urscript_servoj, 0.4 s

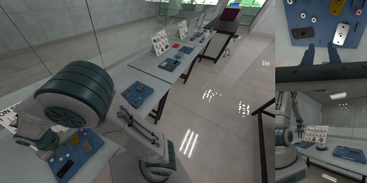R joints -61 24 1 111 1 48 24, 263 403 121, -5 -4 -100, 62 -78 0, 30. Torso joints 534. Base. Camera -1 120 698, 65 -26 -71, -37 -93 0
servoj([-1.0722, 0.4230, 0.0237, 1.9383, 0.0210, 0.8388, 0.4108])
rq_move(184)
set_torso([0.534])
set_base([0.000, 0.000, 0.0000])

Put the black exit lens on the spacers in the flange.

servoj([-1.1958, 0.5217, 0.0344, 1.9017, -0.0254, 0.7149, 0.5494])
set_base([0.000, 0.000, -0.0002])
